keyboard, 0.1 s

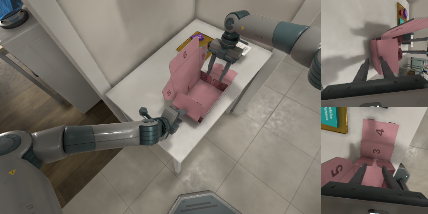R 206 654 517, -15 97 -17, 76 0 -65, 58. L 28 665 307, 45 72 53, 47 -70 55, 40. Base. Camera 1539, -9 88 47, 99 10 0

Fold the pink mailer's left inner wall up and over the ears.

R> a1 f1 s1 x9 L> d6 r1 w6 z4
